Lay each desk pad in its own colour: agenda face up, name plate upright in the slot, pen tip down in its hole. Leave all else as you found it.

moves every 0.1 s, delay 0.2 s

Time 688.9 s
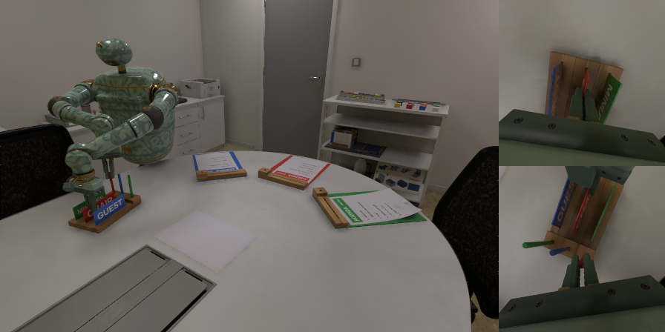C523 R351632519507596472403500474009e286568571 L351648483500600500406500534002e402569529

R500484501 L500482501
R500479501 L500471501
R500475501 L500462501
R500470501 L500450500e505472500
R500463500 L500442500501498500500e503468501
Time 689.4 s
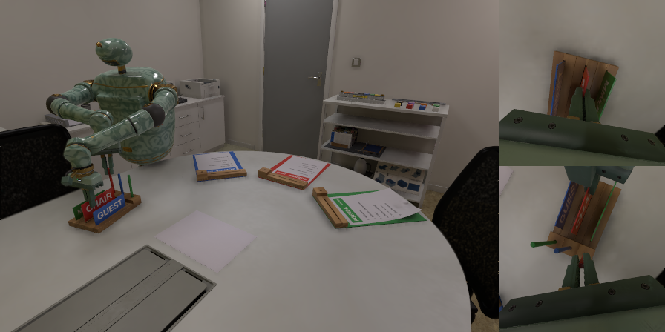C523 R351624519507596472403500475009e285563571 L351638483500600499406500534002e405563529

R499454500 L500443500501491500500e500469502
R498448500500497500500 L500452499500482500500e498472503
R493454497500488500500 L500471497500474500500e495481502
R488466494500478500500 L500490496501470500500e493490501
R484483493500473500500 L500500496501471500500
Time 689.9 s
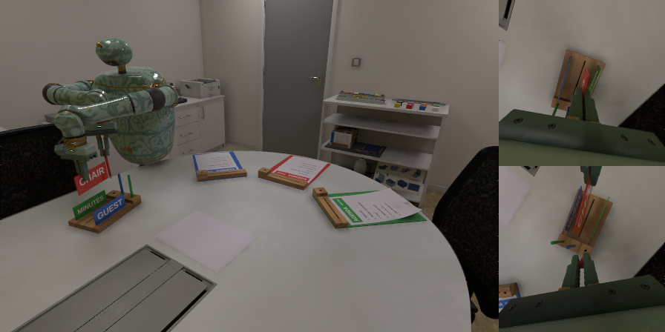C523 R350601519509596472405500470009e283550572 L351611482500600499401500515002e405548530

R483496493499471500500 L500500496500474500500
R485501494499473500500 L500499498499481500500
R487501495500477500500 L501499499499488500500
R491501497500483500500 L501499500500494500500
R494501498500489500500
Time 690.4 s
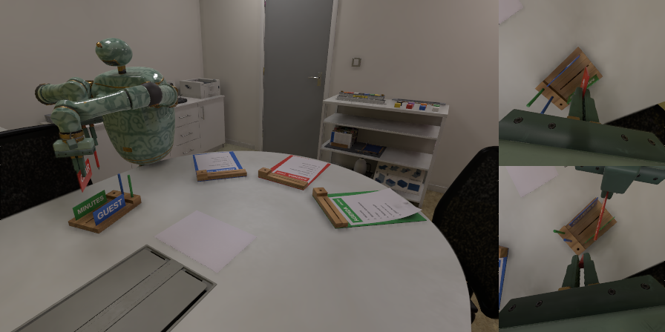C523 R342595516521596479431500428009e276556572 L351610481500600500405500469002e403547531

R497499499500495500500
hold
L500500501
hold
hold
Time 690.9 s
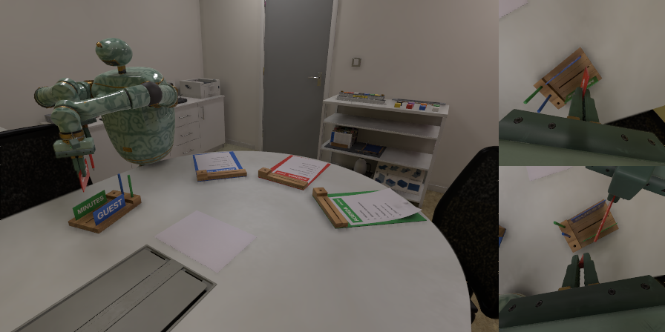C523 R340595515524596483441500419009e275557572 L351610480500600500406500466002e403547531

B496503504
B489508511
L502498501500499501500 B481513518
B473518525
B467522530
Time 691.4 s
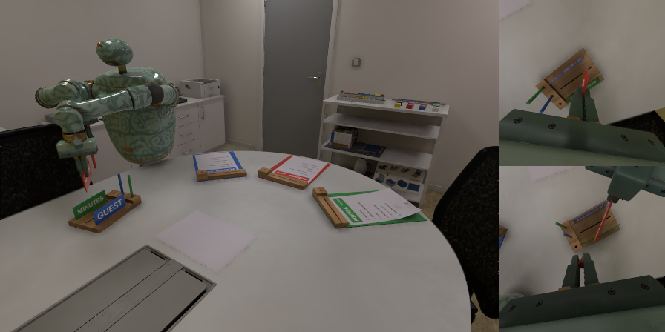C523 R345595516525596484443501418009e282557573 L358611482501600500407501464002e411547535

L501499502 B463525534
B460527538
B458528540
R501499502499499500500 B458528540
B459527538
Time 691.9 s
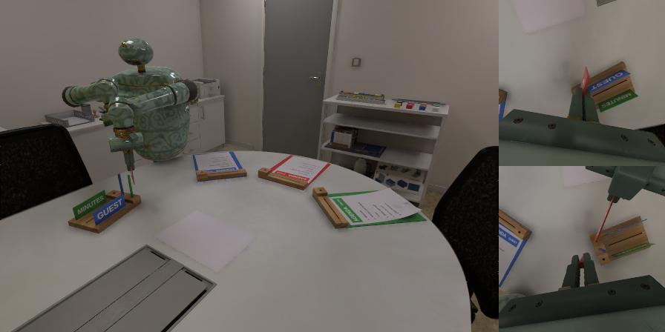C523 R381595532526596487454500411009e312557580 L398611500500600500412500452002e445547560

B462525535
B467522531
B473518525
R498500499 B480514519
B488508512
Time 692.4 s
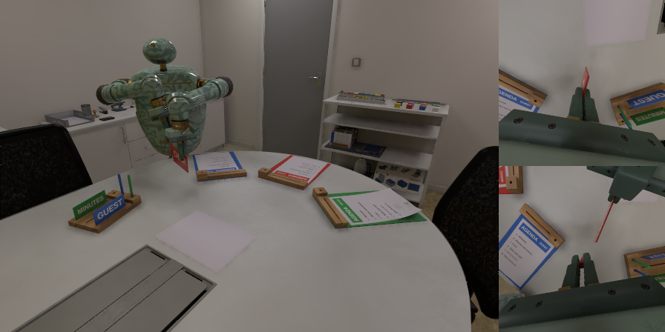C523 R417595553528596490467500406009e340557590 L437610523500600500420500440002e474547587

B496504505
B500506505
B500515511
B499526520
B498535528
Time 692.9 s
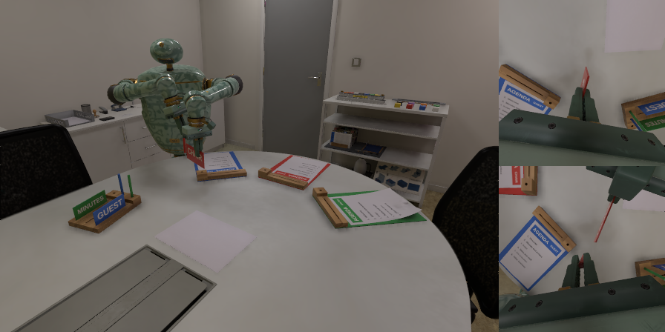C523 R425595558529595491471500404009e348557591 L447610529500600500422500437002e483547593

B498541533
B498547537
B498551539
B497552541
B497551541
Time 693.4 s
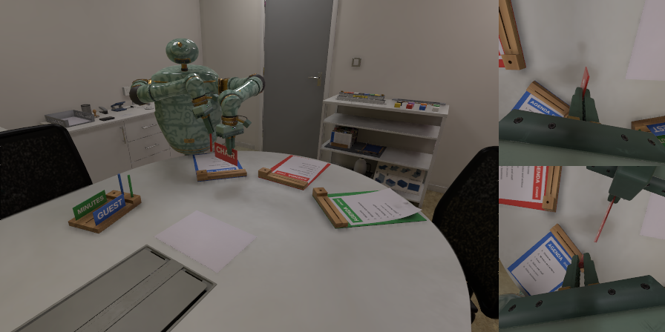C523 R463595564529595495483500402009e385557587 L488610538500600500430500429002e518547607

B498548538
B498543534
B498536529
B499528523
B500519515
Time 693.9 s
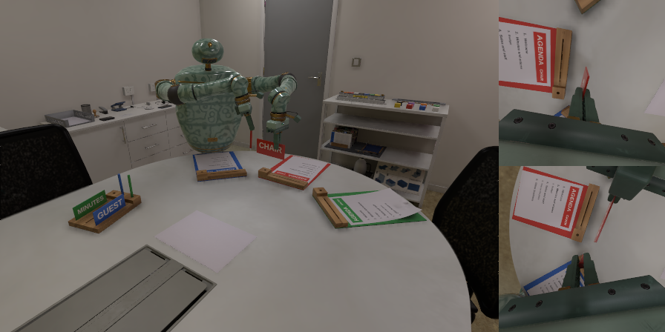C523 R507595577529596499497500400009e424557589 L536611555500600500441500419002e553547627

B500509507
hold
hold
hold
hold
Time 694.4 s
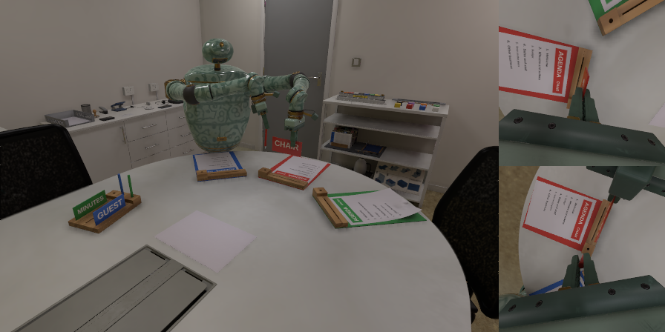C523 R518595581530595500501500400009e432557589 L547610560500600500444500417002e559547631

hold
hold
R499506500 L499507500
R500515500 L500518499501500501500
R501526500 L500531498502500503500
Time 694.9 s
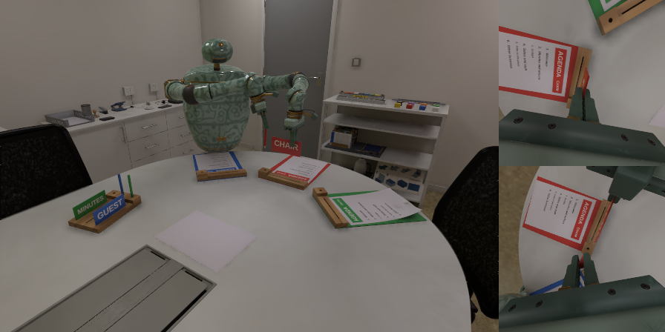C523 R518595581530595500501500400009e431558589 L547611560500600500444500417002e559547631

R501533500500501500500 L499540498502501503500
R501534500 L500542499501501503500
R500531500 L500538499501500502500
R500524500 L499529499e493516494
R500517501 L499521500500500500500e495509496
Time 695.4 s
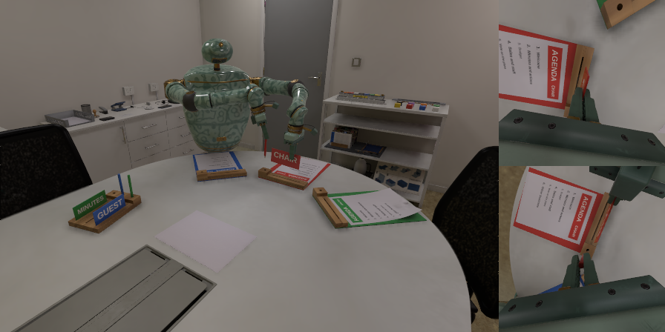C523 R518611581529596500500500400009e431568589 L547630559495600503444500417002e557561627

R499509501 L500510501
hold
hold
hold
hold
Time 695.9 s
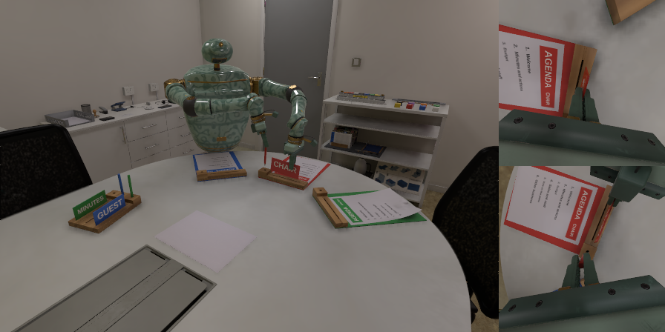C523 R518618581529596500500500400009e431571590 L547638559495600504444500417002e556563626

hold
R500501496500500498500 L503501504
R500503492500500497500 L506504506
R499504494500500497500 L505505505
R500504499 L502505502
R500504501 L499505501
R500505500 L499506501
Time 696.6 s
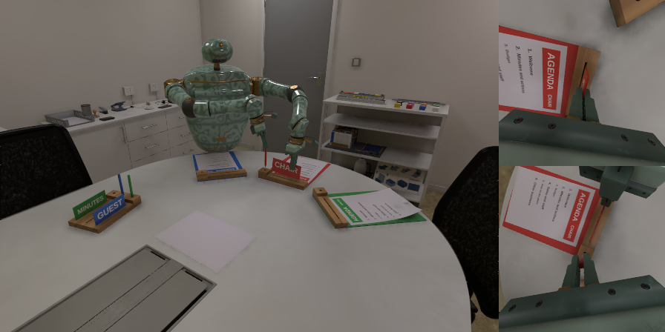C523 R518620579533594500500500400009e429573589 L549640560495600504444500417002e557564628

R499507500 L500507501
R499508501 L500506500
R500509501 L501506499
R500509500 L502504499
R500509500 L500504500498500497500
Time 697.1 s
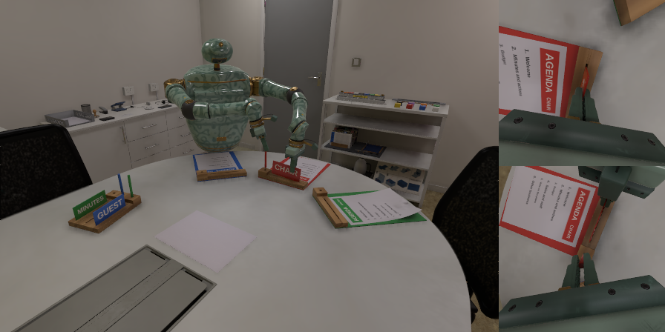C523 R518623579533594500500500400009e429576589 L549643560494600504444500417002e557567627

R500508501 L498503501496500494500
R500505501 L498504502
L500505501498500497500
hold
hold
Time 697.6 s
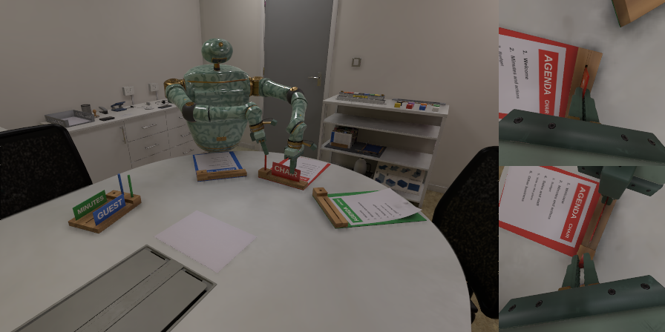C523 R518628579533594500500500400009e429578590 L549644560498600501444500417002e558566628

L500497500500500499500
L500492500501500501500
L500486500502501503500
L501486500502501504500
L500491500
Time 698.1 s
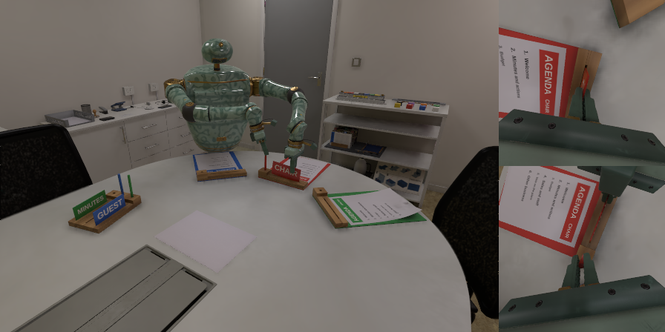C523 R518628578533594500500500400009e429578590 L549642560496600503443500418002e558565628

hold
hold
hold
L501502500499499497500
L501505500497499495500
L501505500
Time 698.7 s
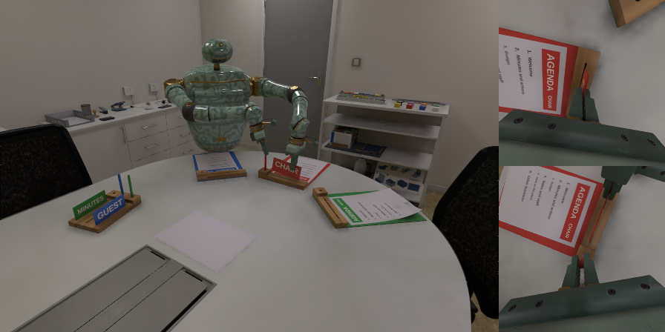C523 R518628579533594500500500400009e429578590 L549640560495600503443500418002e558564628

L501505501
L500504501
L500501501
L501500501
L501500501
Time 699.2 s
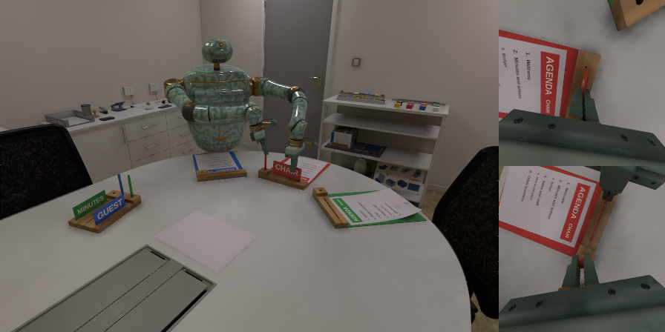C523 R518628579533594500500500400009e429578590 L550642560499600501444500417002e558565628

L500501501
L500502501
L501503500
L502503499500500499500
L500503500498500496500
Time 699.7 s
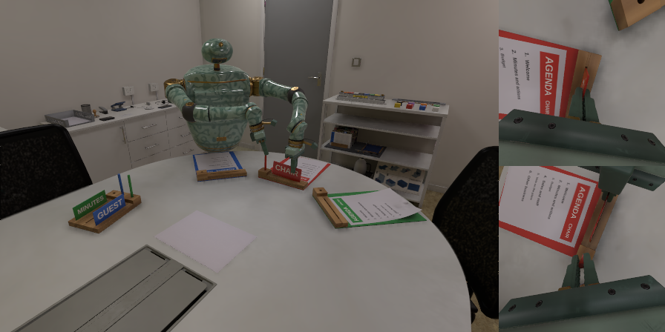C523 R518628579533594500500500400009e429578590 L550643560498600500444499417002e558566628

L498504502497500494500e502493501
L498502502497500496500
hold
hold
hold
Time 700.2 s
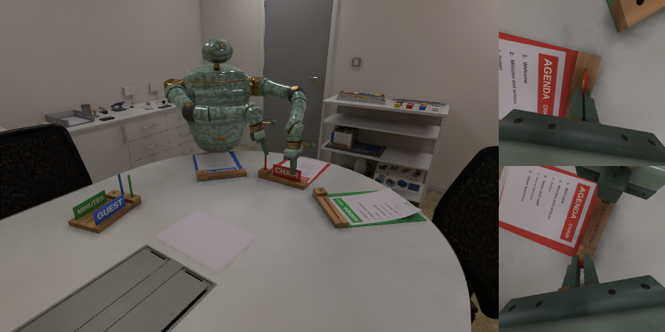C523 R518628579533594500500500400009e429578590 L550645560505600497444500417002e559564629

R500503501 L500503501
R500507501 L500505501
R500509500 L500504501
R500508500
R500505501
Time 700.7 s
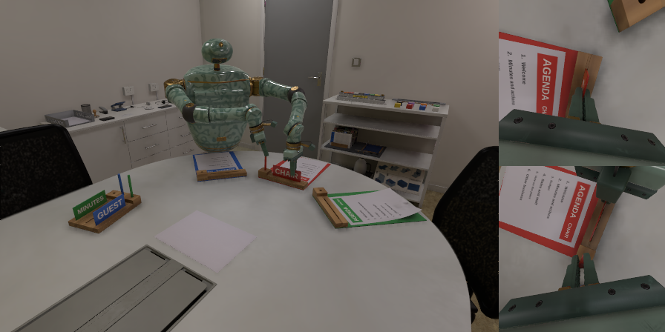C523 R518630578533594500500500400009e429579590 L550647560504600497444500417002e559565628

R500503501500500500521 L500501500500500499528
hold
hold
hold
R499498501 L499497501
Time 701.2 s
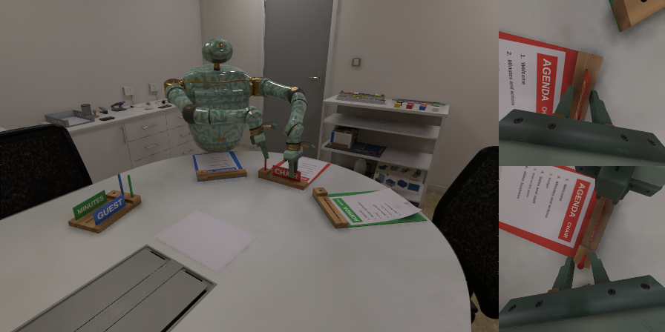C523 R518632579533594500500500400030e429580591 L550647560504600497444500417030e558565628

R499492500 L500490501
R499483500 L500480500
R498471501 L499467501
R493463500500501501500 L500456501500499500500
R477468499500503501500 L499448501500496500500e503470505
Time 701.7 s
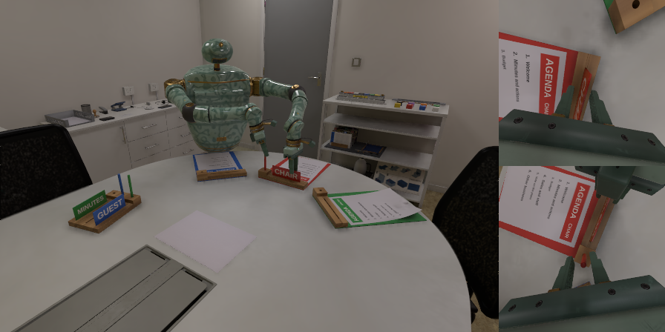C523 R518625579533594500500500400030e429576589 L550639560505600497444500417030e560561629

R461478498500505501500 L497448501500491501500e500468504
R455489497500506502500 L495465502500482501500
R457498497500506502500 L494485502500473501500
R467502498501505502500 L494496502500469501500
R478502499501503502500 L493499503500468502500
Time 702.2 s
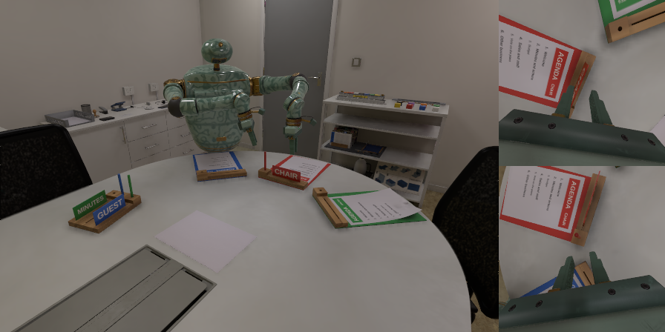C523 R499614578531595496491499400030e411570582 L548618561505600497468499405030e560548631

R489501500 L493500503500468502500
R496500501 L493500503500468501500
L493500502499468501500e498498499
L492500503499468501500e501504499
L493501503500468502500e500502500
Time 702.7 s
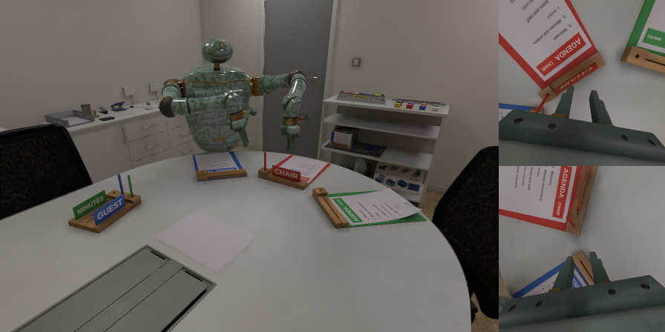C523 R493615577529596496488500401030e406569581 L544618562504600499529498404030e558545630

R500500500 L494501503499468502500
L493499502499469501500e500499500
L492499503500469501500
L493501503500468502500e500499501
L493500502499468502500e501500501
